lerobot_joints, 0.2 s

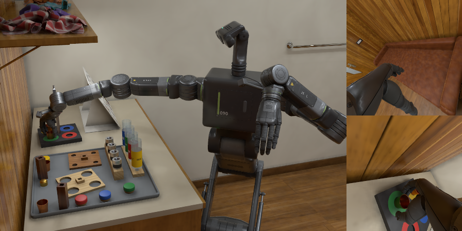R joints 79 85 -94 32 69 -64 63, 197 -898 871, -12 4 -99, -29 -96 -1, 51, tips 15 14 124, 24 80 125, 6 80 125, -10 40 60, -22 40 54. L joints 93 34 -52 105 63 -110 56, 498 148 1135, 0 0 -100, -100 0 0, 96, tips 15 12 123, 21 -106 124, 4 -106 125, -13 -107 122, -28 -104 102. Torso joints 261. Base. Camera 1610 197 1665, -88 -28 -38, -31 95 1
{"right_j1.pos": 78.7, "right_j2.pos": 84.8, "right_j3.pos": -94.4, "right_j4.pos": 32.3, "right_j5.pos": 69.4, "right_j6.pos": -64.4, "right_j7.pos": 62.6, "right_grip.pos": 53, "right_thumb_x.pos": 14.5, "right_thumb_y.pos": 13.5, "right_thumb_z.pos": 124.5, "right_index_x.pos": 24.0, "right_index_y.pos": 80.1, "right_index_z.pos": 125.5, "right_middle_x.pos": 5.9, "right_middle_y.pos": 79.6, "right_middle_z.pos": 125.2, "right_ring_x.pos": -10.0, "right_ring_y.pos": 40.4, "right_ring_z.pos": 60.0, "right_little_x.pos": -21.7, "right_little_y.pos": 40.1, "right_little_z.pos": 54.5, "left_j1.pos": 93.3, "left_j2.pos": 33.9, "left_j3.pos": -51.8, "left_j4.pos": 104.9, "left_j5.pos": 62.8, "left_j6.pos": -110.3, "left_j7.pos": 55.8, "left_grip.pos": 100, "left_thumb_x.pos": 15.1, "left_thumb_y.pos": 12.0, "left_thumb_z.pos": 123.1, "left_index_x.pos": 21.1, "left_index_y.pos": -105.6, "left_index_z.pos": 124.2, "left_middle_x.pos": 4.0, "left_middle_y.pos": -106.2, "left_middle_z.pos": 125.3, "left_ring_x.pos": -12.5, "left_ring_y.pos": -106.9, "left_ring_z.pos": 121.5, "left_little_x.pos": -28.1, "left_little_y.pos": -104.4, "left_little_z.pos": 102.2, "t1.pos": 260.6, "forward.pos": 0.0, "left.pos": 0.0, "turn_left.pos": 0.0}

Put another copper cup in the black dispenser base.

{"right_j1.pos": 78.7, "right_j2.pos": 84.8, "right_j3.pos": -94.4, "right_j4.pos": 32.2, "right_j5.pos": 69.4, "right_j6.pos": -64.3, "right_j7.pos": 62.6, "right_grip.pos": 56, "right_thumb_x.pos": 14.7, "right_thumb_y.pos": 12.3, "right_thumb_z.pos": 124.4, "right_index_x.pos": 24.0, "right_index_y.pos": 81.2, "right_index_z.pos": 125.4, "right_middle_x.pos": 5.8, "right_middle_y.pos": 80.5, "right_middle_z.pos": 125.1, "right_ring_x.pos": -10.0, "right_ring_y.pos": 40.4, "right_ring_z.pos": 65.0, "right_little_x.pos": -21.7, "right_little_y.pos": 40.1, "right_little_z.pos": 57.5, "left_j1.pos": 93.3, "left_j2.pos": 33.9, "left_j3.pos": -51.8, "left_j4.pos": 104.9, "left_j5.pos": 62.8, "left_j6.pos": -110.3, "left_j7.pos": 55.8, "left_grip.pos": 100, "left_thumb_x.pos": 15.1, "left_thumb_y.pos": 12.0, "left_thumb_z.pos": 123.1, "left_index_x.pos": 21.1, "left_index_y.pos": -105.6, "left_index_z.pos": 124.2, "left_middle_x.pos": 4.0, "left_middle_y.pos": -106.2, "left_middle_z.pos": 125.3, "left_ring_x.pos": -12.5, "left_ring_y.pos": -106.9, "left_ring_z.pos": 121.5, "left_little_x.pos": -28.1, "left_little_y.pos": -104.4, "left_little_z.pos": 102.2, "t1.pos": 260.6, "forward.pos": 0.0, "left.pos": 0.0, "turn_left.pos": 0.0}
